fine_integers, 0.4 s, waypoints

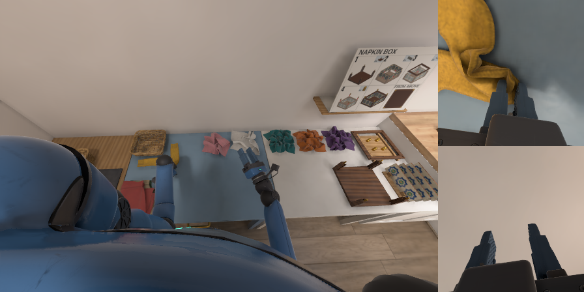R 500 5 1072, 78 61 12, -59 66 47, 45. L 400 408 795, 12 18 -98, -52 -82 -21, 13. Base. Camera 98 18 1690, 54 15 -83, 27 -96 0
50009,474,107225,-1303,15195,9368,4495,39966,40797,79533,-28163,8179,-900,1313,0,0,0

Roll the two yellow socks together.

50053,532,107208,-1306,15203,9363,4495,40347,41359,79487,-27842,8101,-965,176,6,5,0
